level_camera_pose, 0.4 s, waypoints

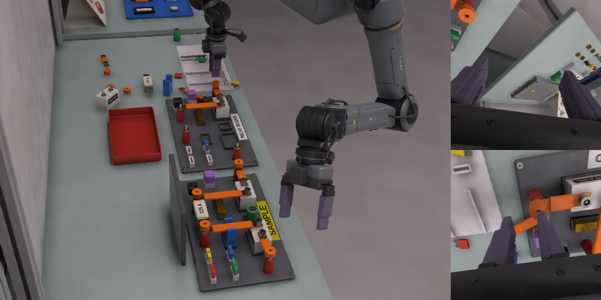R 6 975 1694, -1 100 0, 24 0 -97, 31. L 209 861 872, -7 86 -51, 67 -34 -66, 94. Base. Camera 1098, 3 61 79, 100 -5 0
R502744674499600500524500403031 L552715468493586449567466434094 B500500500

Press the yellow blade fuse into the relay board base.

R499749694493600498509499400031
